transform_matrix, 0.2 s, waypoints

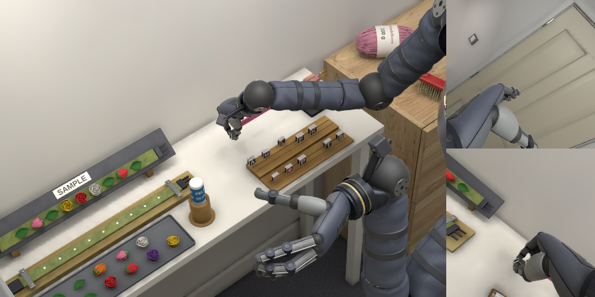R 595 -278 92, 0 0 -100, 64 -77 0, 0, tips 15 37 125, 16 57 125, 7 45 63, -10 43 55, -22 42 50. L 501 421 609, 100 -1 8, -1 -100 6, 96, tips 15 12 123, 21 -106 124, 4 -106 125, -13 -107 122, -28 -104 102. Base. Camera 467 1083 1486, 8 -68 -73, -100 -2 -9
right matrix: 0.766 0.643 -0.001 0.595 0.643 -0.766 0.003 -0.278 0.002 -0.003 -1.000 0.092; gripper: 0.000; thumb: 0.015 0.037 0.125; index: 0.016 0.057 0.125; middle: 0.007 0.045 0.063; ring: -0.010 0.043 0.055; little: -0.022 0.042 0.050
left matrix: -0.081 -0.010 0.997 0.501 0.062 -0.998 -0.005 0.421 0.995 0.062 0.081 0.609; gripper: 0.096; thumb: 0.015 0.012 0.123; index: 0.021 -0.106 0.124; middle: 0.004 -0.106 0.125; ring: -0.013 -0.107 0.122; little: -0.028 -0.104 0.102
base: 0.000 0.000 0.000

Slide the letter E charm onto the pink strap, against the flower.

right matrix: 0.786 0.618 0.001 0.604 0.618 -0.786 -0.004 -0.293 -0.001 0.004 -1.000 0.091; thumb: 0.016 0.048 0.121; index: 0.017 0.047 0.121; middle: 0.007 0.045 0.062
left matrix: -0.082 -0.011 0.997 0.500 0.061 -0.998 -0.006 0.419 0.995 0.060 0.083 0.610
